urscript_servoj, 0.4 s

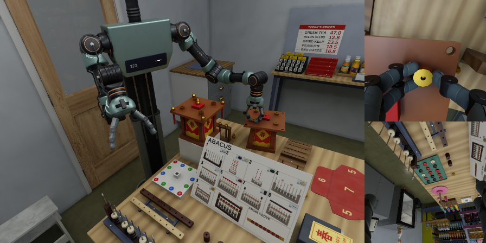R joints 19 0 127 0 -111 -90, 541 -238 398, 56 0 -83, 0 100 0, 126, tips 0 -75 146, 12 74 147, -12 74 147. L joints 14 33 88 33 -102 36, 480 437 195, 0 0 -100, -79 -61 0, 15, tips 0 16 145, 12 -16 146, -12 -16 146. Torso joints 935. Base. Camera 1142 -350 795, -76 39 -52, 50 86 -8
servoj([0.3271, 0.0072, 2.2101, 0.0057, -1.9353, -1.5661]) # right
rq_move(0) # right
set_thumb([0.000, -0.075, 0.146]) # right
set_index([0.012, 0.074, 0.147]) # right
set_middle([-0.012, 0.074, 0.147]) # right
servoj([0.2426, 0.5782, 1.5287, 0.5735, -1.7763, 0.6322]) # left
rq_move(225) # left
set_thumb([0.000, 0.016, 0.145]) # left
set_index([0.012, -0.016, 0.146]) # left
set_middle([-0.012, -0.016, 0.146]) # left
set_torso([0.935])
set_base([0.000, 0.000, 0.0000])

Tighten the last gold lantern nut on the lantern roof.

servoj([0.3264, 0.0076, 2.2110, 0.0061, -1.9354, -1.5658]) # right
servoj([0.2454, 0.5825, 1.5228, 0.5766, -1.7777, -0.2873]) # left
rq_move(254) # left
set_thumb([0.000, 0.006, 0.141]) # left
set_index([0.012, -0.008, 0.144]) # left
set_middle([-0.012, -0.008, 0.143]) # left
set_base([0.000, 0.000, 0.0005])
